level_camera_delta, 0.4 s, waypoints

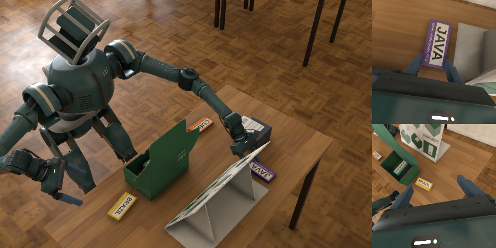R -343 1052 785, 73 68 6, 10 -2 -99, 110. L 287 1307 1106, 43 80 -41, -70 1 -72, 56. Base. Camera 1331, 0 70 72, 100 0 0

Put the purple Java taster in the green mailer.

R500500500 L426405580504498505488 B500500500
